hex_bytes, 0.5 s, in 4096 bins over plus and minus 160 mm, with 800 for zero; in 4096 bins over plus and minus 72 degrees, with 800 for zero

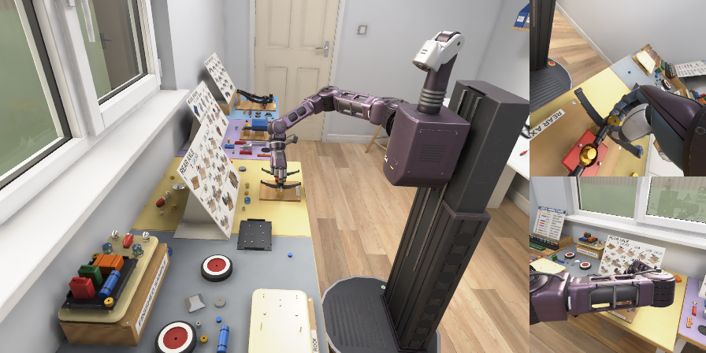R 85 642 1084, 0 100 1, 9 1 -100, 14, tips 12 26 104, 19 53 105, 5 52 104, -9 34 53, -17 33 48. Base. Camera 734, 2 50 86, 100 -3 0

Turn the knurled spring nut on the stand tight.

7F98007F47F57F8B87FFF80080F7F98008008008008008008017FF7EB7F98037DF800800800
